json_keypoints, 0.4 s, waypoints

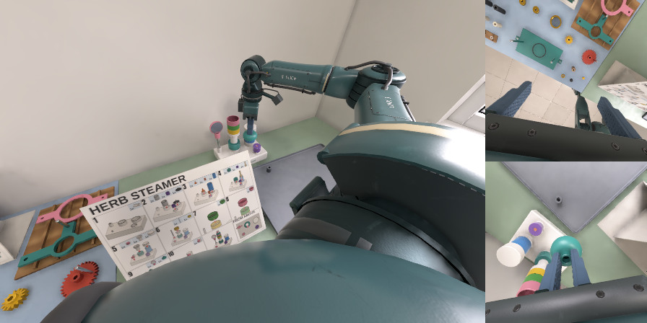R 448 -429 234, 1 1 -100, -64 77 0, 17. L 437 367 447, 0 0 -100, 0 -100 0, 110. Base. Head -43 46. Camera 88 -55 590, 51 -48 -72, -68 -73 0
{"right": {"points": [446.9, -430.5, 354.0, 459.9, -443.4, 234.0, 436.2, -415.1, 234.0]}, "left": {"points": [437.3, 366.9, 566.7, 437.5, 302.0, 446.6, 437.4, 432.0, 446.7]}, "base": [0.0, 0.0, 0.000], "head": [-0.749, 0.798]}

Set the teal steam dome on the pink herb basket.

{"right": {"points": [530.1, -439.6, 399.1, 543.4, -451.2, 279.3, 519.5, -428.6, 279.0]}, "left": {"points": [437.6, 367.1, 566.4, 437.7, 302.2, 446.3, 437.6, 432.2, 446.4]}, "base": [0.0, 0.1, 0.000]}
